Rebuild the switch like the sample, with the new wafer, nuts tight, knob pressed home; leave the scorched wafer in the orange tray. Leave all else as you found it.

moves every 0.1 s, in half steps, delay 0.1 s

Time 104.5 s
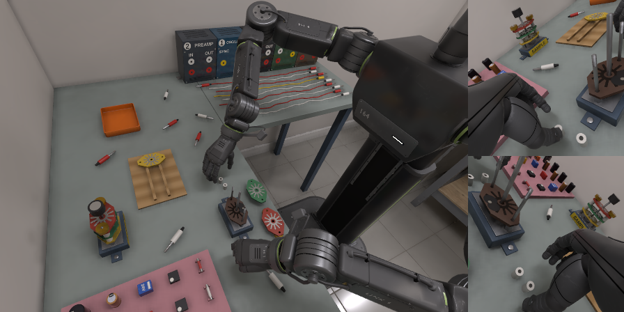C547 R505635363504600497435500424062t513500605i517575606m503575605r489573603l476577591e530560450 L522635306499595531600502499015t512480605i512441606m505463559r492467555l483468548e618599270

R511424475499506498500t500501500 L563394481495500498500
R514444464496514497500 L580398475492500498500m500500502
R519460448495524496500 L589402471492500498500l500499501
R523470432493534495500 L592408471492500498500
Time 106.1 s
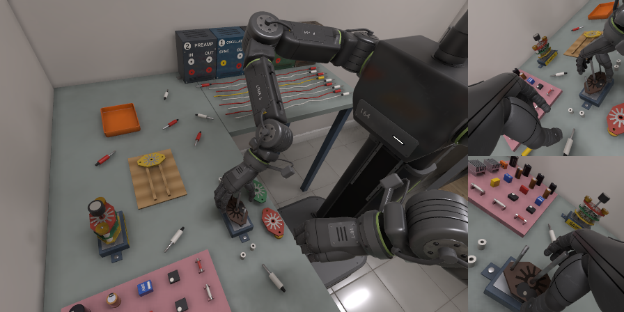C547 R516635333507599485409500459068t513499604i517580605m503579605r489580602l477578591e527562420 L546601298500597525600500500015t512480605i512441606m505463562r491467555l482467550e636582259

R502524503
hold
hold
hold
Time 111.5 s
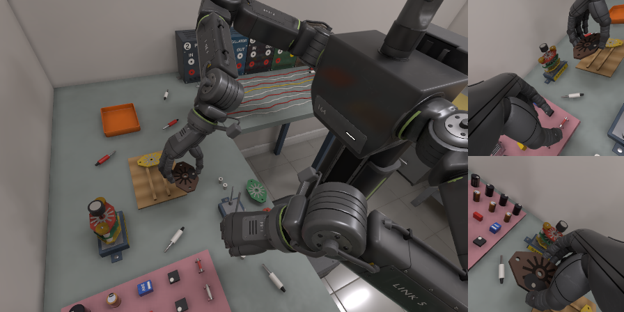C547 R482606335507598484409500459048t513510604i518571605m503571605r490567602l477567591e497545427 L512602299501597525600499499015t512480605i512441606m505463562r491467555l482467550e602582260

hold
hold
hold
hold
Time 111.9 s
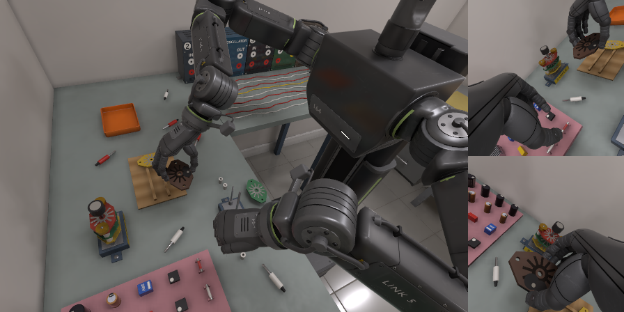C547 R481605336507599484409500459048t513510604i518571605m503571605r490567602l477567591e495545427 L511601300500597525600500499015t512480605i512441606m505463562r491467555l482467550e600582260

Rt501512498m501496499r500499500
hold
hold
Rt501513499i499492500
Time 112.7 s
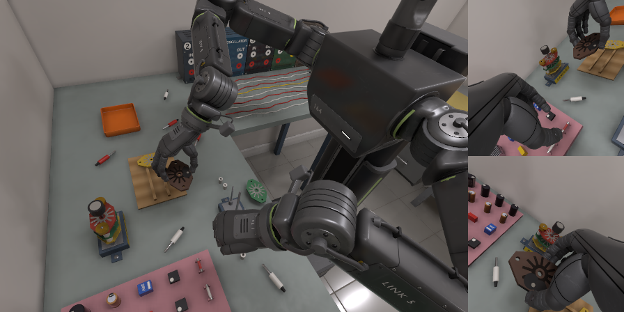C547 R481605336507599484409500459047t513510604i517570605m504571605r489567602l477567591e495545427 L510601300500597525600500499015t512480605i512441606m505463562r491467555l482467550e599582260

R495500512t500513499i500493500m500496500
R481504531t500512499m500497500
R462510556501498502500t500511499i500494500
R444516580r500499500
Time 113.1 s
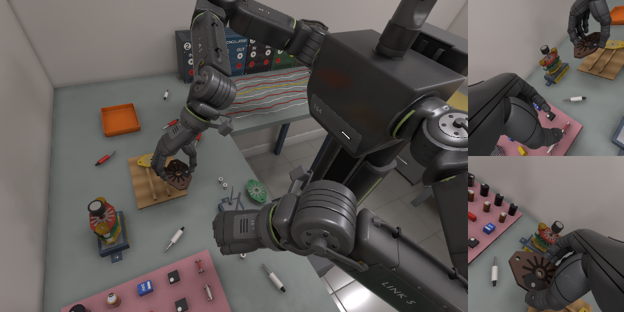C547 R479606338507599484409500459048t513510604i517571605m504571605r489567602l477567591e495546431 L510601299500597525600500499015t512480605i512441606m505463562r491467555l482467550e599582260

R431520598504498503500t500512499i500492500e503516583
R425522607504496503500t500513498m500496499e509516589
R424522609505496504500t500514498e512518583
R424522609t500515498i500491499m500495499e516520581
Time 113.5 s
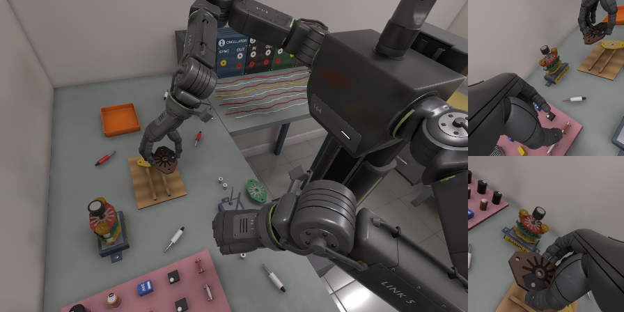C547 R468609352506599486409500458048t513510604i517571606m504571605r489567602l477567591e495549442 L510601300500597525600500499015t512480605i512441606m505463562r491467555l482467550e600582260

R422522610504498503500t500517498i500490499r500498500
R422522610504498503500t500518497i500489499m500494499
R422524610504496503500t500517497i499490499
R424524609503496505500t500514498i499492499m500495499e518522552
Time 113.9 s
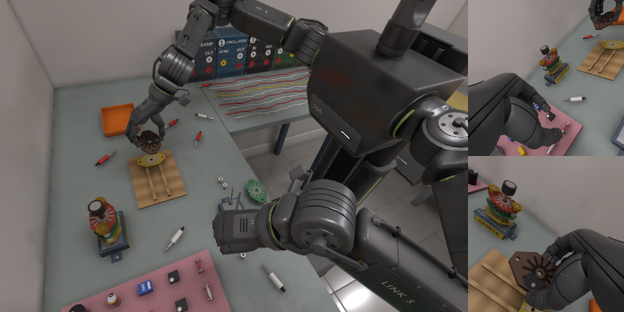C547 R454613370505599488410499456047t513511604i518570605m504571605r489567602l477567591e497552456 L510601300500597525600500499015t512480605i512441606m505463562r491467555l482467550e599582260

R422524610503498505500t500512499i500493500m500496500
R424522609505498504500t500511499i500494500r501499500
R423522608504498503500t500510499m500497500
R423522608504496503500t500511499
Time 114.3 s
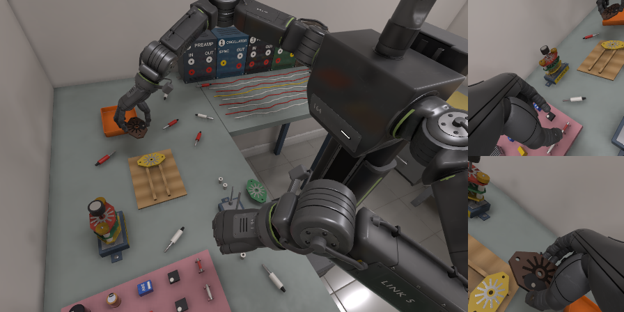C547 R440618388503599490411498454048t513510604i517571606m503571605r489567602l477567591e500556465 L510601300500597525600500499015t512480605i512441606m505463562r491467555l482467550e599582260

R423524608503496505500t500513498i500493499m500496499r500499500
R422522610t500514498i500492499e501526506
R425522607503498505500e495526496
R428520600505498504500t500513499i500493500
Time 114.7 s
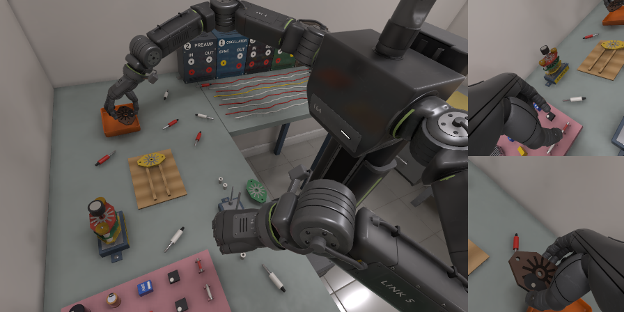C547 R425622407502600491412497452047t513511604i518570605m503571605r489567602l477567591e502561468 L510601300500597525600500499015t512480605i512441606m505463562r491467555l482467550e599582260

R438524585505498504500t500511499
R453532568i500494500
R469540547504498503500
R483546528t500512499i499493500
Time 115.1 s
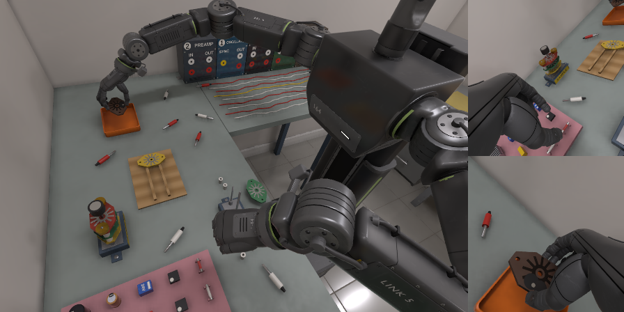C547 R413626422500600493413497451048t513510604i518571605m503571605r489567602l477567591e500567466 L510601300501597525600500499015t512480605i512441606m505463562r491467555l482467550e599582260

R492540514t500513499
R498524505
Rt500514498i500492499
Rt500515498i500491499
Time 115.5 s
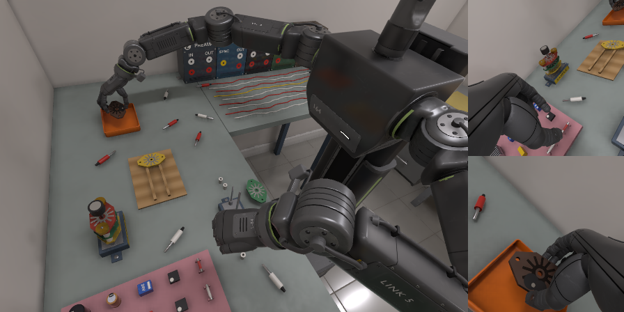C547 R411633426500600494413497451048t513511605i517571606m503571605r489567602l477567591e499572463 L510601300501597525600500499015t512480605i512441606m505463562r491467555l482467550e599582260

Rr500498500
Rt500514498i500492500
Rt500512499i500493500
Rt500511499r500499500
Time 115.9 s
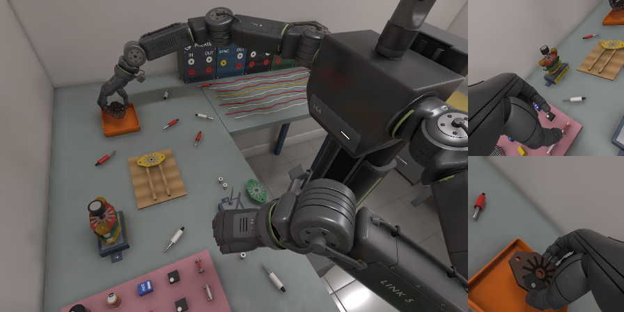C547 R411634426500600494413497451047t513511605i517570605m503571605r489567602l477567591e499572463 L510601300501597525600500499015t512480605i512441606m505463562r491467555l482467550e599582260

R503496498
R504496495t500513498
Rt500517497i500491499m500495499r501498500
Ri500490499m500495500
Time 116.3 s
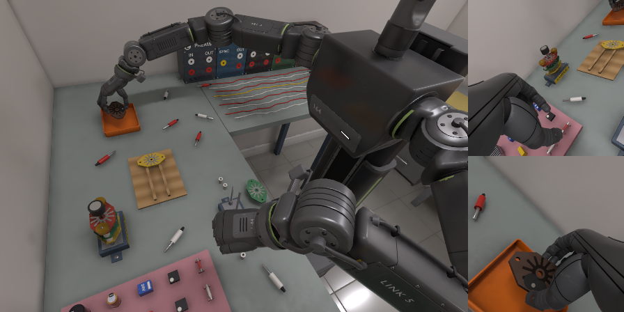C547 R411633426500600494413497451047t513511605i517570605m503571605r489567602l477567591e499572464 L510601300501597525600500499015t512480605i512441606m505463562r491467555l482467550e599582260

Rt500516498i500491499
Rt500514499i500492500
Rt500511499i499494500m500496500
R502500499t500509499i499495500m500497500r500499500
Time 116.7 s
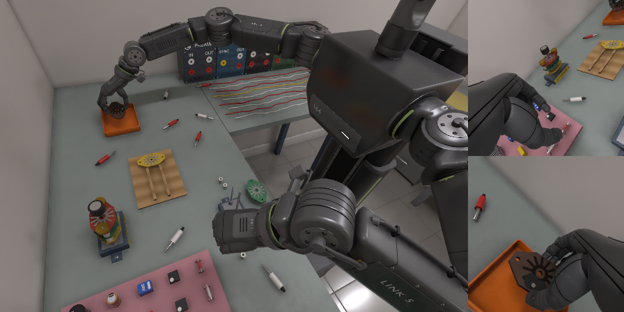C547 R411633425500600494413497451047t513510605i518570605m503571605r490567602l477567591e499572463 L510601300501597525600500499015t512480605i512441606m505463562r491467555l482467550e599582260

R501518497498500501500t500508499
R502538495t500510499
R502556495t501515498i500492499m500496499
R501562497t501518497i500490499m500495499r500498499
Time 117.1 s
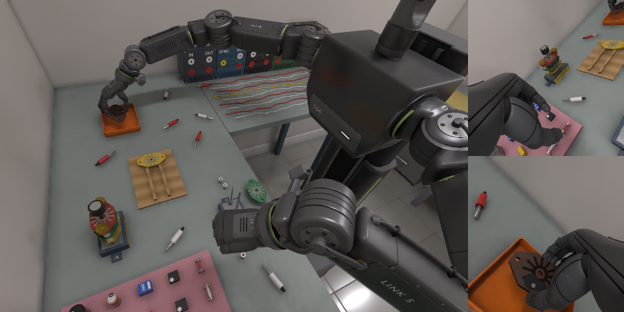C547 R411638425499600493413496451048t512510605i517570605m503571606r489567603l477567591e499573463 L510601300501597525600500499015t512480605i512441606m505463562r491467555l482467550e599582260

R502552499
R504540500t501515498i500492499
R504522500t500512499i500493500m501497500r500499500
Rt500509499i500495500
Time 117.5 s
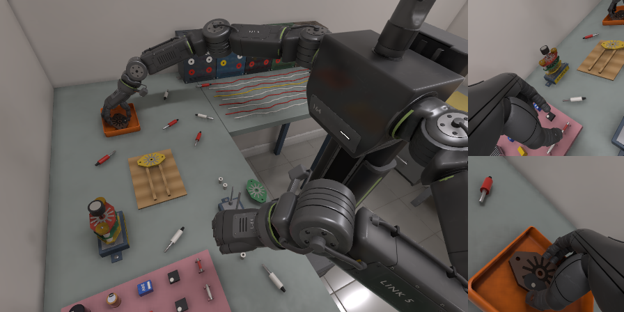C547 R410646424499600493413496451047t513511604i517570605m503571605r489567602l477567591e498579460 L510601300501597525600500499015t512480605i512441606m505463562r491467555l482467550e599582260

Rt500508499i500496500m500498499
Ri500495500m500497499r500499500
Rt500512499i500493500m500496499
Rt500516498i500491499m500495499
Rt500508500i500496500m500498500
R503496501t500499500i500501500m500501500r500499500
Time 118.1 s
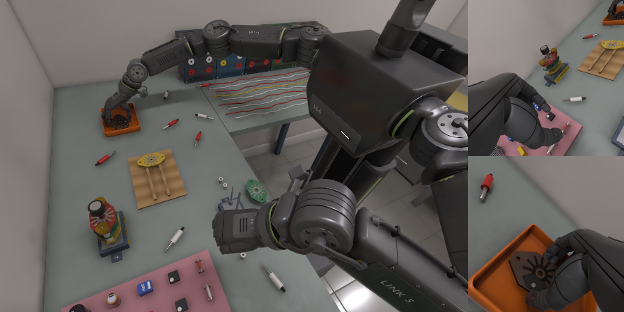C547 R410647425499600493413496451047t513511604i518570605m504571605r489567602l477567591e498580459 L510601300501597525600500499015t512480605i512441606m505463562r491467555l482467550e599582260

Rt500499500r500501500l500501500
R503494501t500498500i500502500m500502500r500502500l500502500
Rt500498500i500502500m500502500r500503500l500503500
R503494501t500497500i500503500m500503500r500504500l500504500
R503484501t500493500i500505500m500505500r500509500l500509499e499488498
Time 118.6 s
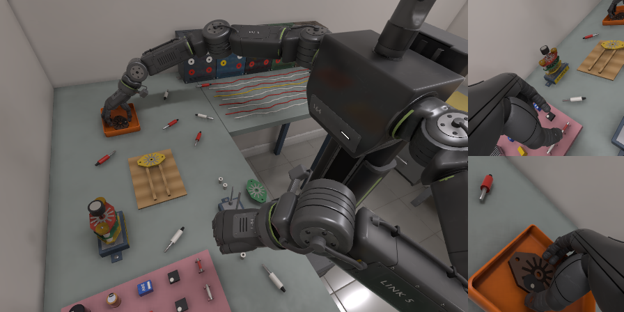C547 R410647425499600493413496451052t513508605i518573605m504573605r489569602l476569591e498580459 L510601300501597525600500499015t512480605i512441606m505463562r491467555l482467550e599582260

R503464501t500494500i500503500m500503500l500509499e497476504
R505438497i500502500e501462513
R511416491e503450521
R516414484500496500500
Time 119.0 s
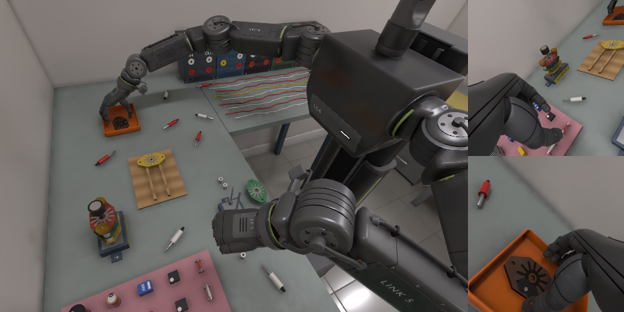C547 R410642425499600493413496451062t513502605i518577605m504577605r489577602l476579590e498576461 L510601300501597525600500499015t512480605i512441606m505463562r491467555l482467550e599582260

R520430479500492500500
R524450473500482500500
R524464470500470500500
R529474465501460502500
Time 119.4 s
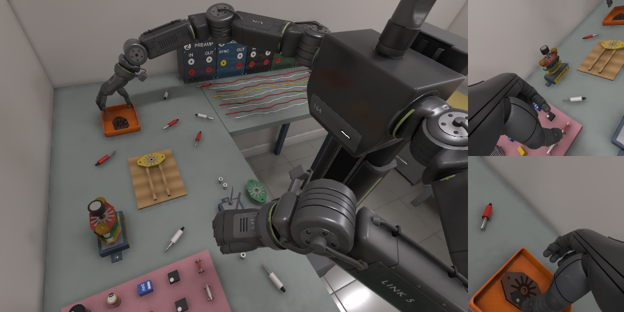C547 R413630421499600494415496447063t513501605i518577605m504577605r489577602l476579590e499569465 L510601300500597525600500499015t512480605i512441606m505463562r491467555l482467550e599582260

R533482461501454502500
R538488458501452502500
R541492454503452501500
R541496451503452501500
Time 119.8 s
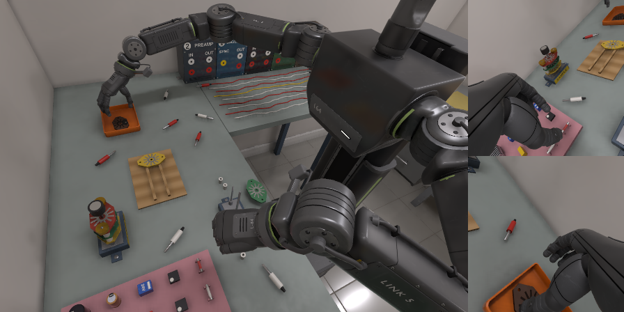C547 R418626415500600494431496428063t513501605i518577605m504577605r489577602l476579590e500569465 L510601300501597525600500499015t512480605i512441606m505463562r491467555l482467550e599582260

R542496449503454501500
R544498448500454500500e489504481
R544498448500454500500e490500478
R542498449501452502500
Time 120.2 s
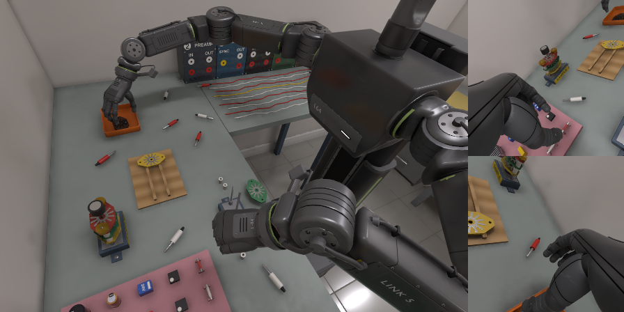C547 R426626406501600496457497410063t513501605i518577605m504577605r489577602l476579590e499570463 L510601300501597525600500499015t512480605i512441606m505463562r491467555l482467550e599582260

R544498448501452502500
R544498448501454502500
R543498450503454501500
R543498450503454501500
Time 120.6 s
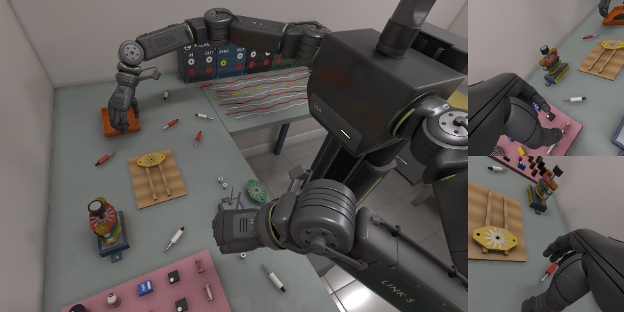C547 R433626398500600497481497402063t513501605i518577605m504577605r489577602l476579590e497571460 L510601300500597525600500499015t512480605i512441606m505463562r491467555l482467550e600581260

R543500450503452501500
R542500449501452502500
R541502451501454502500
R539506455501454502500
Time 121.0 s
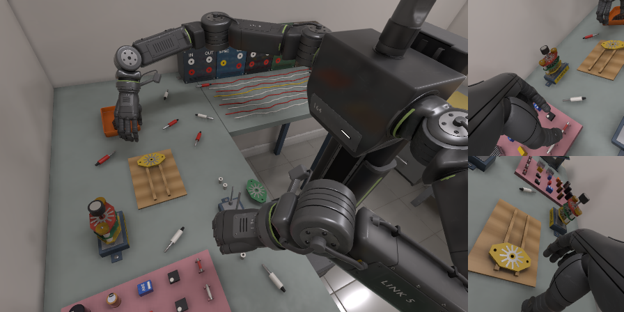C547 R440626389500600498509498400063t513501605i518577605m504577605r489577602l476579590e496572455 L510601300501597525600500499015t512480605i512441606m505463562r491467555l482467550e600581260

R536512462502454499500e484506447
R530522467502460499500
R525530472500474500500
R519542478501486502500
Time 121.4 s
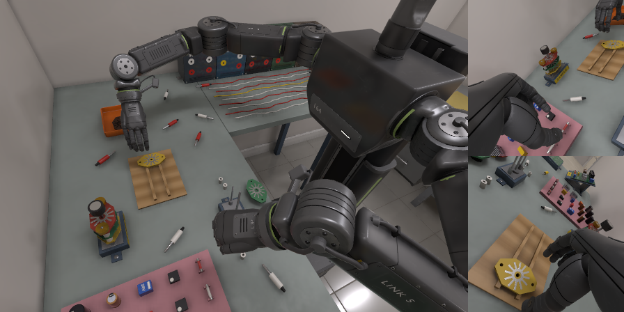C547 R446628382500600499535499406063t513501605i518577605m504577605r489577602l476579590e494573447 L510601300501597525600500499015t512480605i512441606m505463562r491467555l482467550e599582260

R514550485
R509544492
R506528499
hold
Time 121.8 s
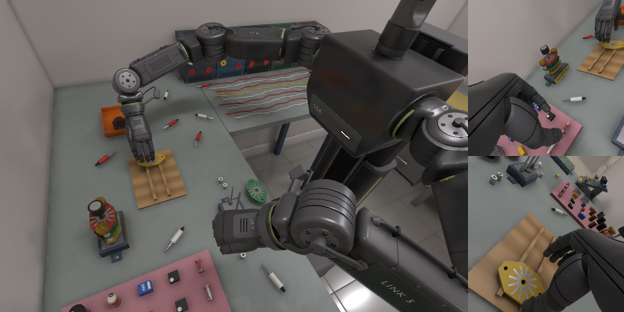C547 R448636379500600500541500409063t513501605i518577605m504577605r489577602l476579590e493577444 L510601300501597525600500499015t512480605i512441606m505463562r491467555l482467550e599582260

R503502501
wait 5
R502500503
hold
hold
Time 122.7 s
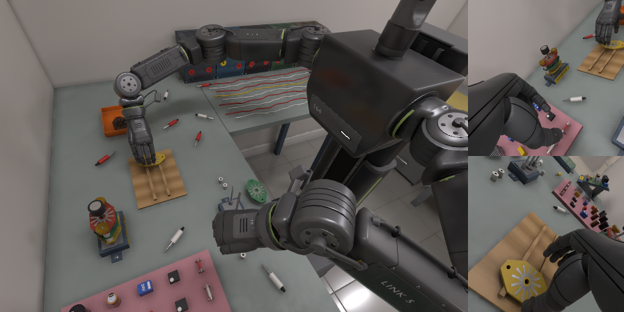C547 R449638379499600500541500409063t513501605i518577605m504577605r489577602l476579590e493578444 L510601300501597525600500499015t512480605i512441606m505463562r491467555l482467550e599582260

R503498501
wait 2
R503510501t500498500i500503500m500503500r501503500l500502499
R501524502
R501534502i500502500r500502500
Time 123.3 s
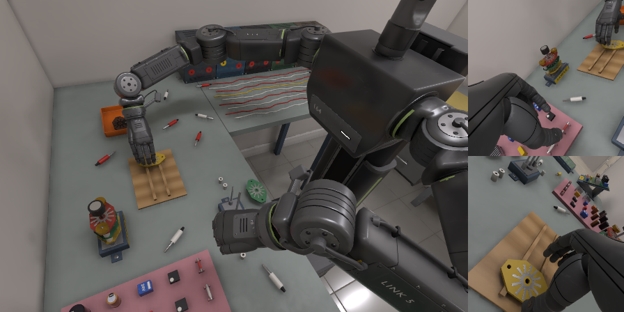C547 R449638379499600500541500409064t513501605i518578606m504577605r489578602l476579590e493578444 L510601300500597525600500499015t512480605i512441606m505463562r491467555l482467550e599582260

R503534501
R504532503l500502499
R504526503
hold
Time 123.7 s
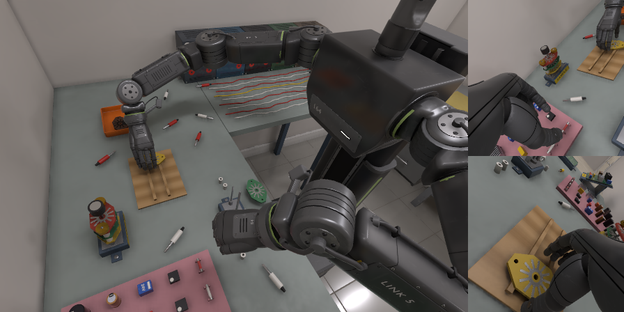C547 R449644379500600500541500409068t513499605i518580606m504580605r489580602l477579590e494582443 L510601300501597525600500499015t512480605i512441606m505463562r491467555l482467550e599582260

R503506501
hold
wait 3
Rt500505500i500495500m500494500r500494500l500494501
Rt500511500i500490500m500489500r500489500
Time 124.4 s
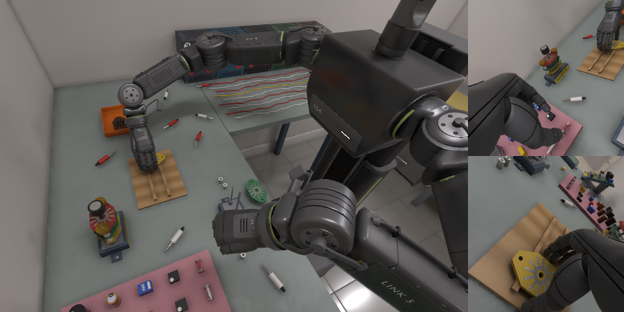C547 R449646380499600500541500409068t513499605i518579606m504580605r489580602l477578590e494583443 L510601300501597525600500499015t512480605i512441606m505463562r491467555l482467550e599582260

Rt500504500i500499500m500499500r500494500l500498501
Rt500508500i500497500m500499500r500494500l499500499
R501500502t500512500i500494500m500497500r500496500l499500499
Rt501512499
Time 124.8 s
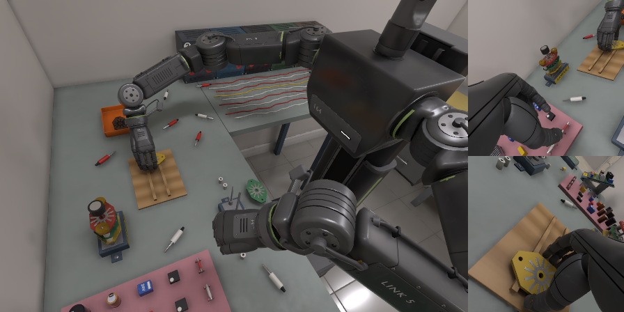C547 R449646379499600500541500409055t513507605i518575606m504575605r489573602l477572592e494583443 L510601300500597525600500499015t512480605i512441606m505463562r491467555l482467550e599582260

Rt501510499i500493500m500495500r500494500l500497500
Rt501510498i500492499m500495499r500494500l500496500
R503486501m500494499l500496500
R503464501t500511499r500497500e497478504
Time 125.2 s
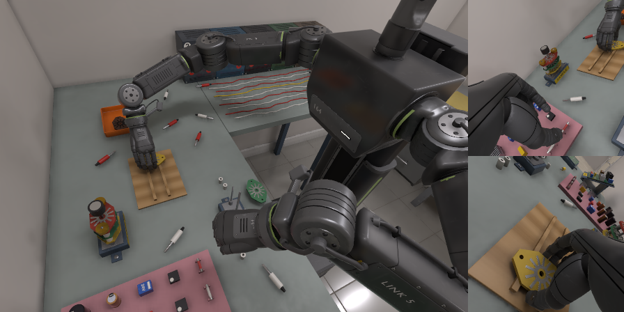C547 R449646379499600500541500409048t513511605i518571606m504572605r489569602l477569592e494583442 L510601300500597525600500499015t512480605i512441606m505463562r491467555l482467550e599582260

R505434497t500512499m500496500r501500500e497462511
R508412491e499454514
R514410485500504500500e496456514
R516424480500510500500t500510499i500495500
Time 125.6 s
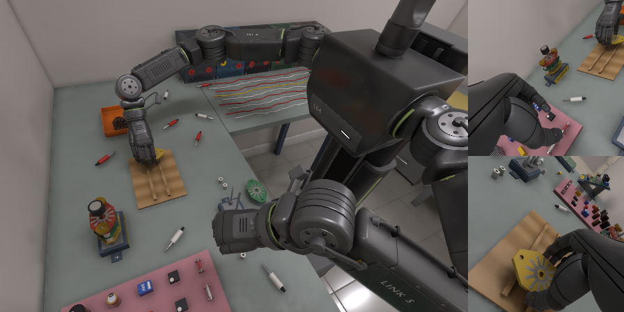C547 R449637379499600500541500409048t513510604i518570605m504571605r490568602l477567592e493577445 L510601300501597525600500499015t512480605i512441606m505463562r491467555l482467550e600582260

R518444476500520500500
R521456472500532500500t500509499m500497499
R524462470499540498500t500511499
R527466466497544499500i499494500
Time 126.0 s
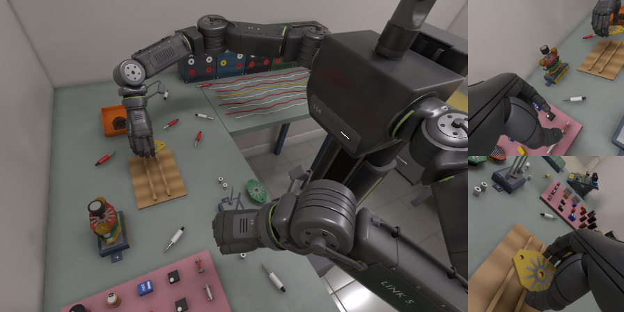C547 R452626375499600500531501405048t513510604i518571605m504571605r490568602l477567592e494572448 L510601300501597525600500499015t512480605i512441606m505463562r491467555l482467550e599582260

R530472460497546499500t500512499m500496500
R533474456500546500500e504460507
R534476454500548500500e502458499 Le498500501
R535476453497548499500i500493500e500452491
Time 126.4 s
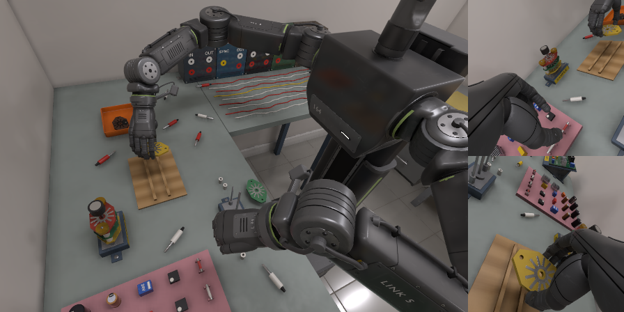C547 R456621368499600500505500400048t513510604i517571605m504571605r490568602l477567592e495567452 L510601300501597525600500499015t512480605i512441606m505463562r491467555l482467550e599582260

R535476453497546499500e499454487
R537478452497546499500
R535478453500546500500
R535478453500548500500
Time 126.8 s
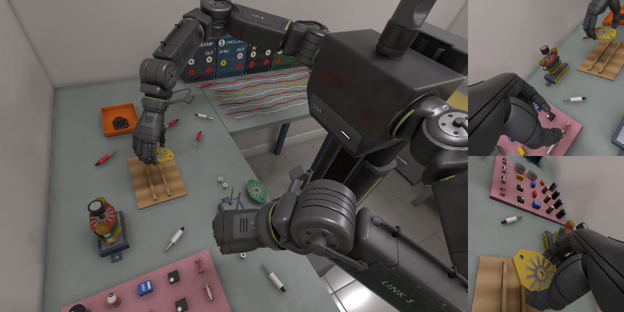C547 R462617360499600500477500403048t513510605i518571606m504571605r490568602l477567592e495558450 L510601300500597525600500499015t512480605i512441606m505463562r491467555l482467550e599582260

R535478453500548500500
R535478453497548499500
R535478453497548499500
R535478453497548499500
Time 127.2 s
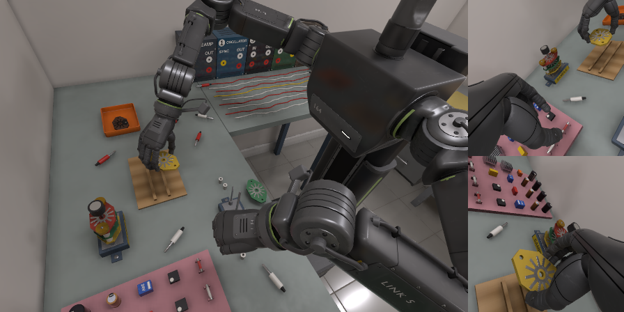C547 R469614351499600500448500415048t513510605i518571606m504571605r490568602l477567592e495549442 L510601300501597525600500499015t512480605i512441606m505463562r491467555l482467550e599582260

R534476451500548500500e500472431
R534476451500548500500e503472427
R534476451500546500500e506472425
R535478453498546501500
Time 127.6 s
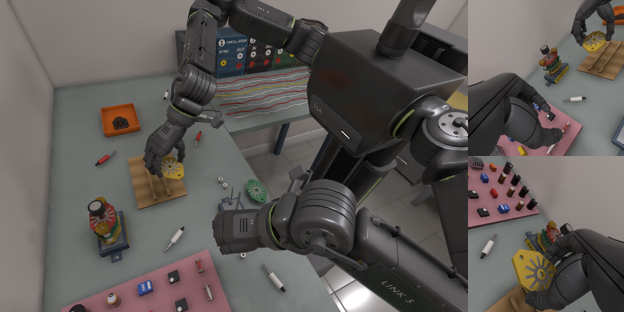C547 R474610344500600500429500430048t513510605i518571606m504571605r490568602l477567592e495546433 L510601300501597525600500499015t512480605i512441606m505463562r491467555l482467550e599582260

R533478456500544500500
R530480460500542500500
R524484470500532500500
hold
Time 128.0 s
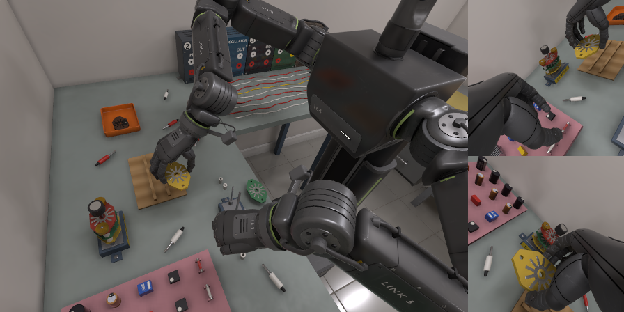C547 R480607335500600500413500451048t513510605i518571606m504571605r490568602l477567592e497542421 L510601300501597525600500499015t512480605i512441606m505463562r491467555l482467550e599582260

R507496496
R503498501
hold
hold
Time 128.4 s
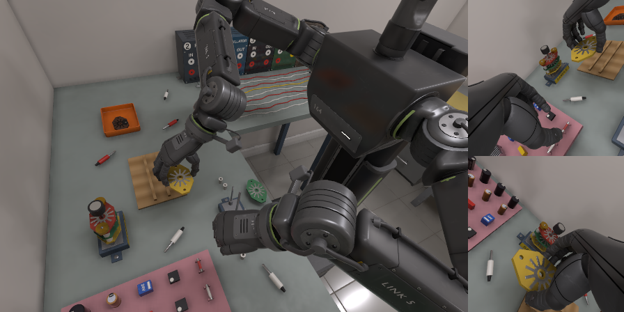C547 R481606333499600500409500458048t513510605i518571606m504571605r490568602l477567592e498541417 L510601300500597525600500499015t512480605i512441606m505463562r491467555l482467550e599582260

B499500500
Rr499500500 B492504500
B479510500
B465517500
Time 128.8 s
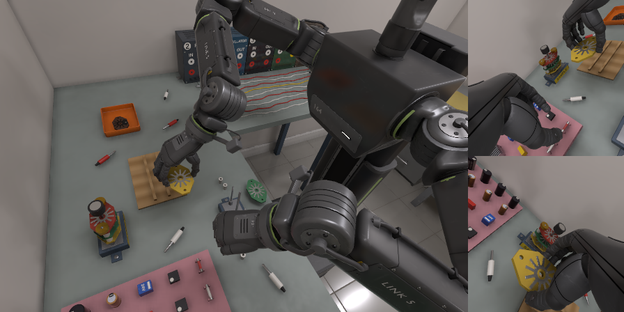C547 R482606333500600500409500458048t513510605i518571606m504571605r490568602l477567592e499541417 L511602300501597525600499499015t512480605i512441606m505463562r491467555l482467550e601582260

Rr500498500 B455521500
B451523500
B452522500
B459520500
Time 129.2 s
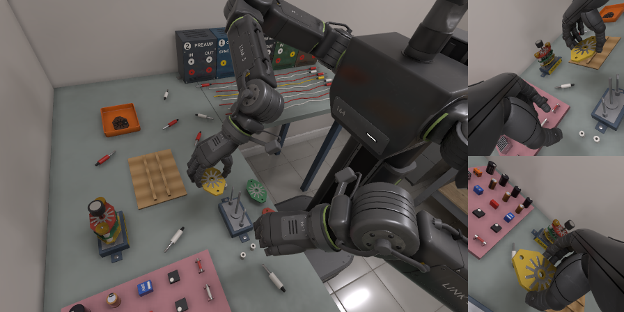C547 R503605333499600500409499458048t513510605i518571606m504571605r489568602l477567592e518541417 L532601299500597525600500499015t512480605i512441606m505463562r491467555l482467550e620582260

R490504503499502498500 B471514500
B486507500
hold
hold
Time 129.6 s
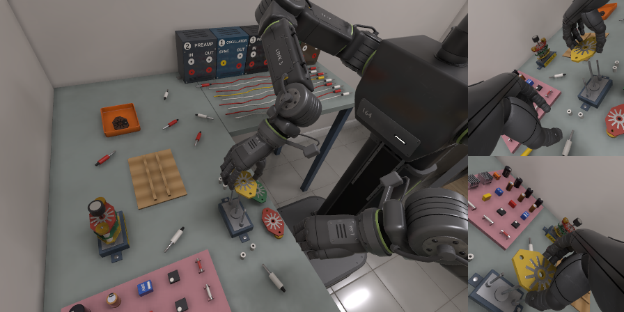C547 R518605332499600500409499459048t513510605i518571606m504571605r489568602l477567592e533541416 L546601299500597525600500499015t512480605i512441606m505463562r491467555l482467550e634582260

hold
hold
hold
hold
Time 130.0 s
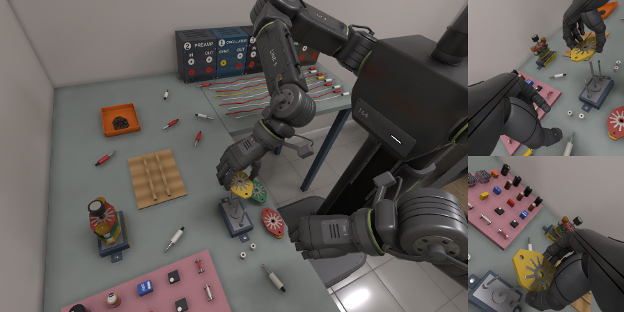C547 R516606333500600500409500459048t513510605i518571606m504571605r489568602l477567592e532541416 L545601299501597525600500499015t512480605i512441606m505463562r491467555l482467550e634582260

hold
hold
hold
hold
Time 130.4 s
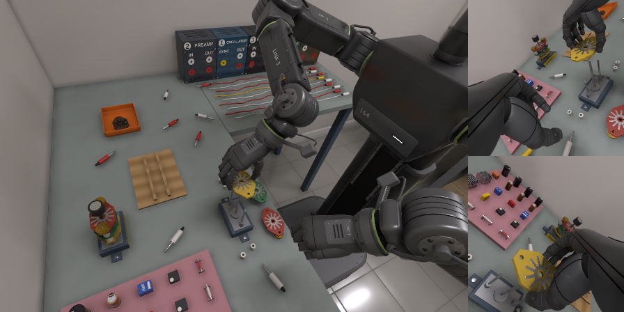C547 R516606332500600500409500459048t513510605i518571606m504571605r489568602l477567592e533541416 L545601299501597525600500499015t512480605i512441606m505463562r491467555l482467550e634582260

R505514504501500502500 L504514503
R506530506504500503500 L504530503498500501500
R506542506 L502540503
R505540504504500503500 L502538503
